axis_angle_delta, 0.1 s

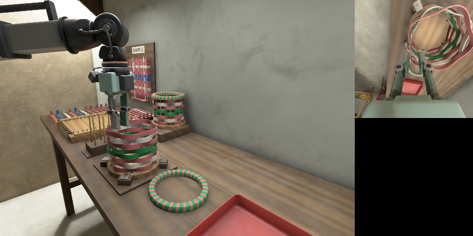R 570 -432 175, 0 -1 -100, 95 31 0, 20. Base. Camera 364 -893 327, 65 71 -28, 74 -67 0

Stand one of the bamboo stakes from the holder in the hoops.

position: 2.5 5.0 0.5; rotation: 0.00 0.00 -1.00 8.6
base: 0.0 0.0 0.0
